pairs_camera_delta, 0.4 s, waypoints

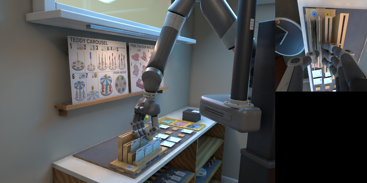R 32 196 1070, -13 97 22, -79 -23 57, 8, tips 0 -17 176, 30 13 178, 0 14 178, -30 14 178. Base. Camera 478, 3 -99 -14

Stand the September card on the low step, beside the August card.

position x=+2 y=-1 z=-1 grip=-1 thumb thumb_x=+0 thumb_y=+0 thumb_z=+0 index index_x=+0 index_y=+1 index_z=+0 middle middle_x=+0 middle_y=+1 middle_z=+0 ring ring_x=+0 ring_y=+1 ring_z=+0 | base forward=+0 left=+0 turn_left=+0.0
